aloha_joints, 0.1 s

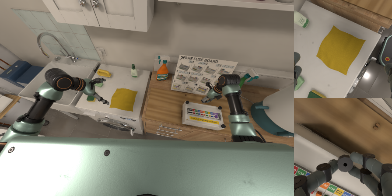R joints 10 33 94 34 -103 67, 463 -417 120, 1 0 -100, 43 -90 1, 15, tips 0 -15 145, 12 19 147, -12 15 146. L joints -3 51 131 61 -84 49, 439 270 257, 35 -32 -88, -92 -32 -25, 126, tips 0 75 145, 12 -74 147, -12 -74 147. Torso joints 926. Base. Camera 119 2 760, 49 1 -87, 3 -100 0
[-0.049, 0.891, 2.278, 1.072, -1.460, 0.863, 1.00, 0.000, 0.075, 0.145, 0.012, -0.074, 0.147, -0.012, -0.074, 0.147, 0.170, 0.581, 1.647, 0.588, -1.793, 1.168, 0.12, 0.000, -0.015, 0.145, 0.012, 0.019, 0.147, -0.012, 0.015, 0.146, 0.926, 0.000, 0.000, 0.000]

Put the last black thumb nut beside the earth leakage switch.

[-0.050, 0.892, 2.279, 1.072, -1.459, 0.864, 1.00, 0.000, 0.075, 0.145, 0.012, -0.074, 0.147, -0.012, -0.074, 0.147, 0.116, 0.574, 1.731, 0.593, -1.810, 0.735, 0.00, 0.000, -0.006, 0.142, 0.012, 0.010, 0.144, -0.012, 0.008, 0.144, 0.926, 0.000, 0.000, 0.000]
